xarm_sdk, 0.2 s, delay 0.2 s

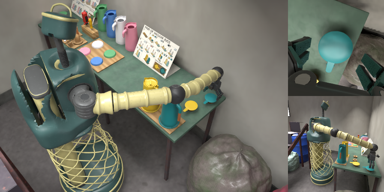R 1014 -228 75, 1 0 -100, 26 -97 0, 112. Base. Camera -87 -1253 1665, 30 59 -75, 89 -46 -1
arm.set_servo_cartesian([1013.7, -227.8, 75.4, 179.7, -0.6, 15.2])
arm.set_gripper_position(850)
base.move(0.0, 0.0, 0.0)

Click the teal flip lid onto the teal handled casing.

arm.set_servo_cartesian([1014.4, -227.5, 41.0, 179.6, -0.6, 15.2])
